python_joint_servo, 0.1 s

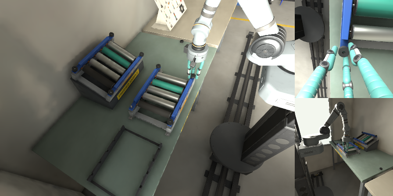R joints -22 25 32 137 -6 13 39, 466 43 93, 0 -1 -100, 68 73 -1, 34. Torso joints 866. Base. Camera 333 738 799, 34 -49 -80, -88 -46 -10
arm.servo_j([-0.386, 0.439, 0.553, 2.389, -0.103, 0.232, 0.685])
arm.gripper.move(0.034)
torso.move(0.866)
base.move(0.000, 0.000, 0.000)

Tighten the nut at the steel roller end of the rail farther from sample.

arm.servo_j([-0.294, 0.304, 0.547, 2.407, -0.055, 0.222, 0.214])
